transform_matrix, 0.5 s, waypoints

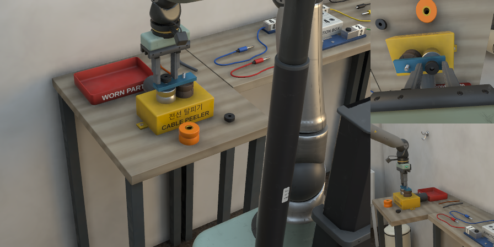R 460 75 128, 0 0 -100, 0 100 0, 38. Camera -680 709 911, 70 -42 -58, -51 -86 1
matrix: -1.000 -0.001 0.004 0.460 -0.001 1.000 0.002 0.075 -0.004 0.002 -1.000 0.128; gripper: 0.038

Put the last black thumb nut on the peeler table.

matrix: -0.446 0.895 -0.001 0.460 0.895 0.446 0.004 0.074 0.004 0.001 -1.000 0.127
